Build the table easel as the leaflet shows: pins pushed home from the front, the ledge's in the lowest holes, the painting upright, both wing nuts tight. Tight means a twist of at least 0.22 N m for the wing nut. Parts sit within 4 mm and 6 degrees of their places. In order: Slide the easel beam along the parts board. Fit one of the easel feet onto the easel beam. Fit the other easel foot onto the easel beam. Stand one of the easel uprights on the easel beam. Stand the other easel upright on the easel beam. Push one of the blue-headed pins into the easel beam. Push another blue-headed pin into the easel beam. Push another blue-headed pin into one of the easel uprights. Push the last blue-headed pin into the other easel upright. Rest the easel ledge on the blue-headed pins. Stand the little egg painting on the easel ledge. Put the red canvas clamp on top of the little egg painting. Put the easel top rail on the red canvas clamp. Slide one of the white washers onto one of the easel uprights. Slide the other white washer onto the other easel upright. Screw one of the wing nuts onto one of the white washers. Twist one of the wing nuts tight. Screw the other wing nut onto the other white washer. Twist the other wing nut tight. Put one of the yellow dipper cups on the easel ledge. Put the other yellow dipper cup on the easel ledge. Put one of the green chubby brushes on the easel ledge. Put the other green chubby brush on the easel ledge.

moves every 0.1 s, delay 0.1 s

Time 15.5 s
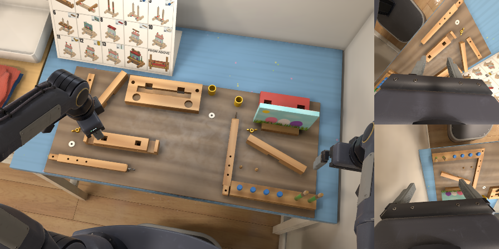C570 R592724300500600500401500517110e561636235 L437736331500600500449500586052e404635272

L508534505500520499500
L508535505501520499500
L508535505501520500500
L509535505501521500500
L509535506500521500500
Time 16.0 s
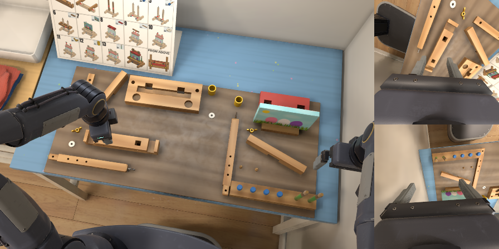C570 R592724300500600500401500517110e561636235 L441754334500600500483500599052e408641286

L508533506500519500500
L507529504500517500500
L506523503501515499500
L503512501501509499500
L500503500
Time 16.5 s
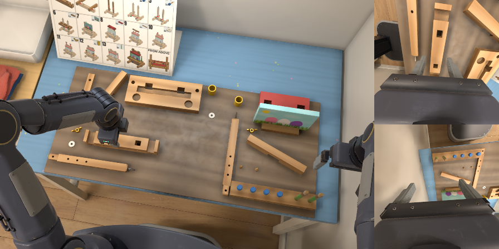C570 R592724300500600500401500517110e561636235 L445770337500600500514500599052e412649300

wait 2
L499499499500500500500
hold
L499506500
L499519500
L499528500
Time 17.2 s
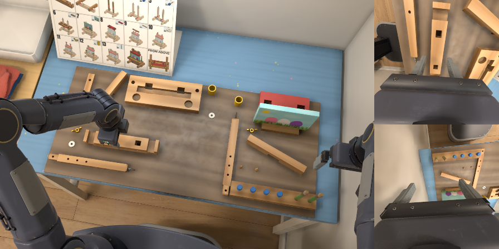C570 R592724300500600500401500517110e561636235 L445772337500600500515500599052e412650301

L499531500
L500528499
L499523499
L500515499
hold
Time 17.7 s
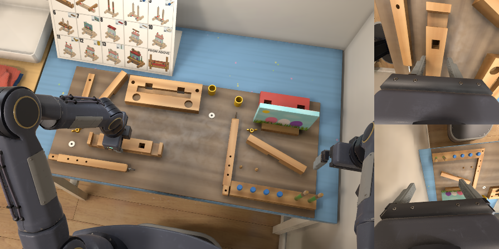C570 R592724300500600500401500517110e561636235 L445786337500600499515501599052e416658310

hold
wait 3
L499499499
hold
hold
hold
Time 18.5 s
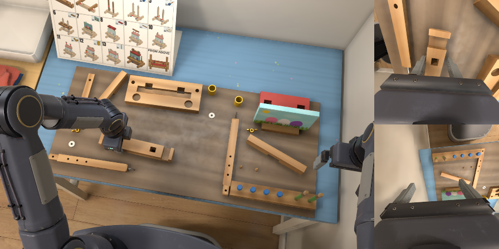C570 R592724300500600500401500517110e561636235 L445786337500600500515500599052e417659311

L500484499
L500468499
L499462499
L499467499
L499480499
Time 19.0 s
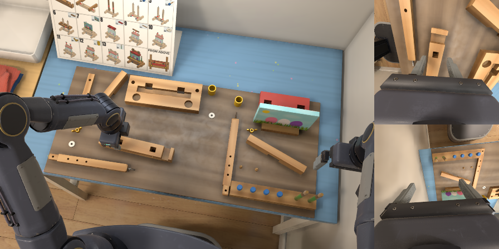C570 R592724300500600500401500517110e561636234 L445775337500600500515500599052e413653305

L500492499
hold
hold
L513497495500502500500
L525496491500505500500
L530495489500506501500
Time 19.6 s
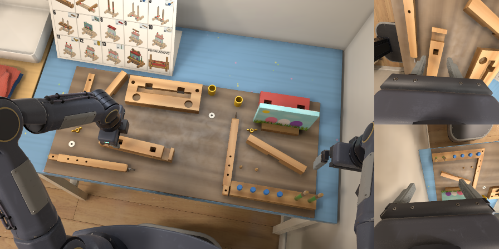C570 R592724300500600500401500517110e561636235 L446771336500600500516500599052e413651302

L526496490500506500500
L516497493
hold
hold
hold
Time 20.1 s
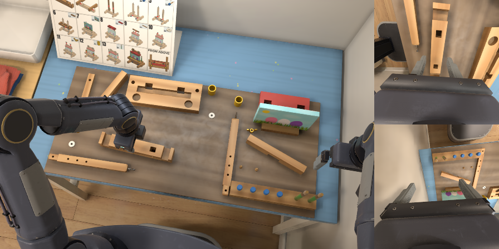C570 R592724300500600500401500517110e561636235 L457770333500600500523500597052e418650302

L499512500
L499525501
L499533500
L500530500501500500500
L500525499
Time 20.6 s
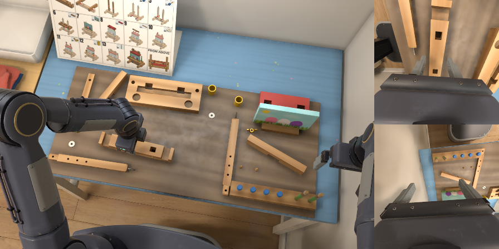C570 R592724300500600500401500517110e561636235 L457778333500600499523501597052e421655308

L499519499
L499511499
hold
hold
hold
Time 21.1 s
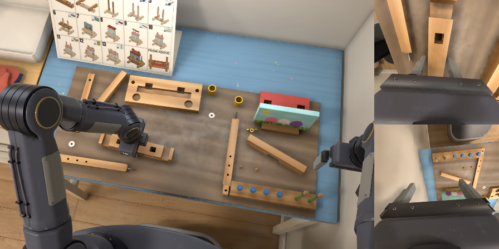C570 R592724300500600500401500517110e561636234 L457787333500600500523500597052e426659312

L499499499500500500460
L499499499500500500460
L499499499500500500460
hold
L500500499500500500460
L500500499500500500490
L501496499500503500490
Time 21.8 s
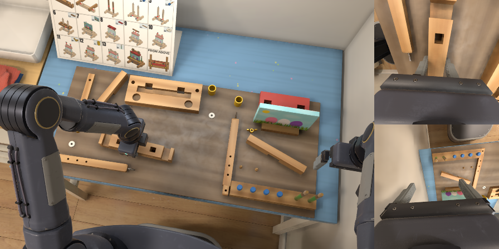C570 R592724300500600500401500517110e561636235 L457786333500600500523500597040e426659312

L502489499500508500490
L506484499500513500500
L510484498500517500500
L513487498500519500500
L514489497500520500500
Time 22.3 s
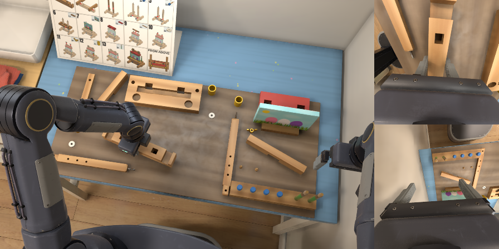C570 R592724300500600500401500517110e561636234 L460781333500600500542500591040e424657310

L516490497500520500500
L517491497500520499500
L518492496500520499500
L517494496500520500500
L517495497500520500500
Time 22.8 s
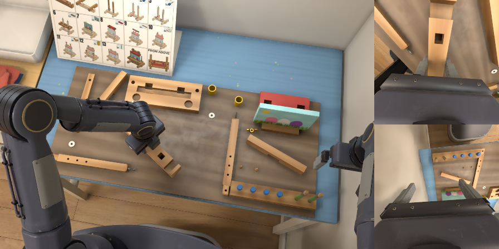C570 R592724300500600500401500517110e561636234 L468777332500600500570500572040e424657310

L517497497500520500500
L518498496500519499500
L518499496500519499500
L518501496500520500500
L516503497501520500500
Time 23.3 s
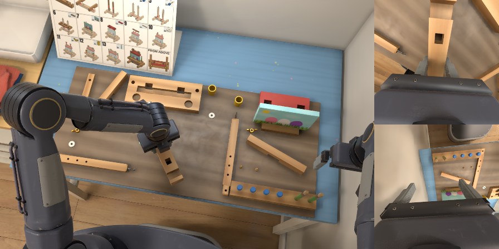C570 R592724300500600500401500517110e561636234 L478776330500600500591500543040e427660313

L516504496501520500500
L515505496500520499500
L514507496500520500500
L512509497500520500500
L509510497500518500500
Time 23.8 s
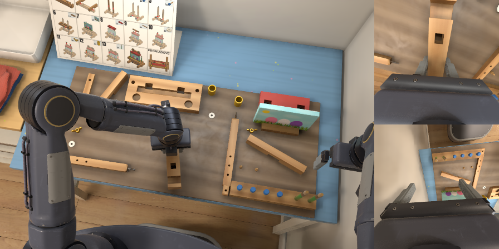C570 R592724300500600500401500517110e561636234 L487780329500600500600500504040e432665316

L505509497500516499500
L502509499500511499500
L500512499500506500500
L499512499
hold
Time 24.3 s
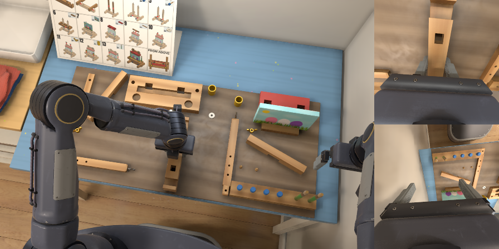C570 R592724300500600500401500517110e561636234 L489785328500600500599500483040e435670319

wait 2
R499499500500500500460 L499501500500500500514
R499499499500500500460 L499501500500500500510
R499499499500500500460
hold
R499499500500500500460
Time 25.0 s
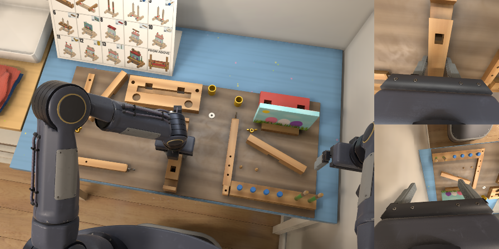C570 R592724300500600500401500517106e561636235 L489787328500600500599500483045e435671320

R499499499500500500460 L499499499
R499499499500500500460
R499499499500500500468
hold
hold
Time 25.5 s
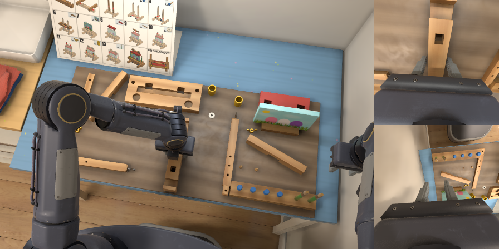C570 R592724300500600500401500517034e561636235 L489787328500600500599500483050e435671320

R496503502500497500500 L499491499
R491510507500491500500 L499476499
R485518512500485500500 L497470502500496500500
R482522515501482499500 L493478507500488500500
R481524517501481499500 L489489511500483500500
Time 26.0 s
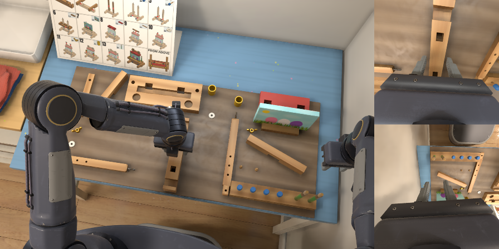C570 R588730304500600499400500502034e563637238 L488778329500600500599500487050e433667317

R480525518500481500500 L486493513500480500500
R481525518500481500500 L485494514500480500500
R481525517501481500500 L485494515500480500500
R481524517501481500500 L486495514500480500500
R481525518500481500500 L485495515500480500500
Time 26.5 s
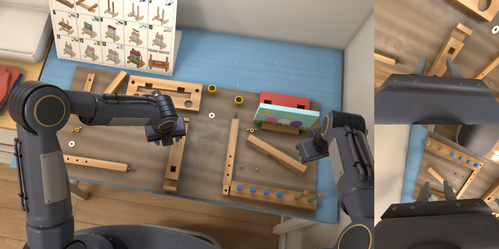C570 R579743313500600500405500468034e567641248 L482775336500600500597500522050e428664315

R481525518500481500500 L485495515500480500500
R482525518501481500500 L485495515500480500500
R481525518501481500500 L485495515501480500500
R481525518500481500500 L484495515500480500500
R481525518500481500500 L485495515500480500500
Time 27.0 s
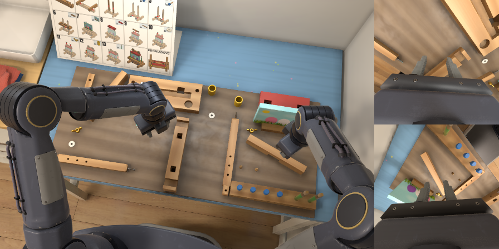C570 R569757323500600500422500438034e570648261 L474773344500600500583500556050e424662314

R482524517501481500500 L485496515500480500500
R483522516501482500500 L485496515500480500500
R486519513500484500500 L484496516500480500500
R491512509500490500500 L485496515500480500500
R495505503501495500500 L485496515501479500500
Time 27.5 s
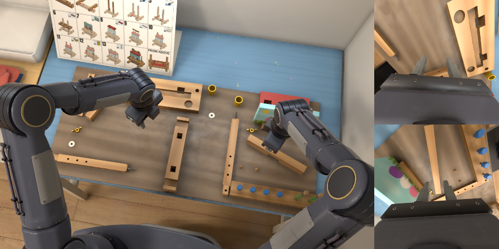C570 R562768331500600500443499418034e571656274 L467771352500600500561500579050e421661313

R499500500 L486496514500480501500
L486496515500480501500
L485497515500480500500
L485498515501480500500
L485498515500480500500
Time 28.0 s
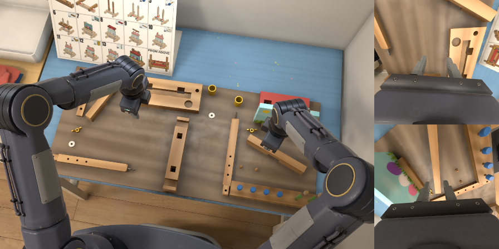C570 R561769332500600500447500415034e571658275 L459769361500600500524500597050e420661313

L486498514500480500500
L485498514500480500500
L485498514500481500500
L486498514500481500500
L486499514501480500500
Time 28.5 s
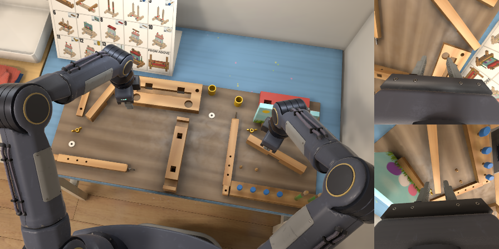C570 R561769332500600500447500415034e571658275 L452769368500600500492500600050e419663314

L486500514501480500500
L485500513500480500500
L485500513500480500500
L486500513500480500500
L486501513500480500500
